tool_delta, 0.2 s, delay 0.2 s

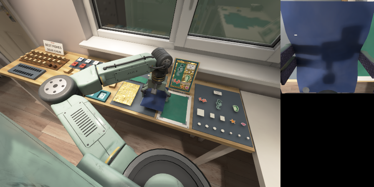R 83 514 398, 0 100 0, 94 0 -33, 115. Base. Camera 549, 0 77 64, 100 0 0

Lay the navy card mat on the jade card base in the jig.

R502593501500500500499 B500500500
